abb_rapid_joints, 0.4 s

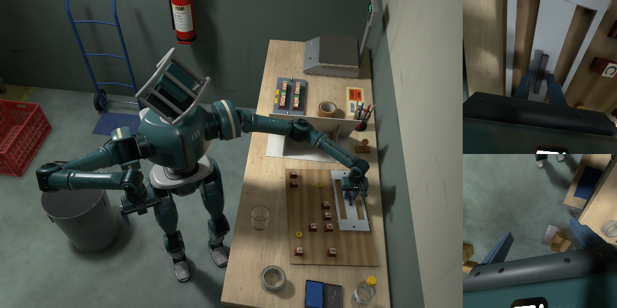R joints 132 53 -104 116 -59 97 -118, 360 -210 346, 0 0 -100, 0 100 0, 110. L joints 44 70 -45 46 79 -81 128, 394 675 38, 0 0 -100, -40 -92 0, 30. Torso joints 499. Base. Camera 1180 -156 1560, -61 21 -76, 35 94 -3
T_ROB_R: MoveAbsJ [131.8,52.6,-103.9,115.7,-59.1,97.2,-118.1], vmax, fine, tool0;
T_ROB_R: g_MoveTo 110.0;
T_ROB_L: MoveAbsJ [44.4,69.5,-45.0,45.6,78.7,-81.0,127.5], vmax, fine, tool0;
T_ROB_L: g_MoveTo 29.8;
Set_torso [499.2];
Set_base [0.0,0.0,0.0];

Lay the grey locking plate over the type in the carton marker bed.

T_ROB_L: MoveAbsJ [44.5,69.5,-44.9,45.6,78.7,-81.1,127.5], vmax, fine, tool0;
T_ROB_L: g_MoveTo 0.0;
Set_base [-0.2,0.1,0.0];
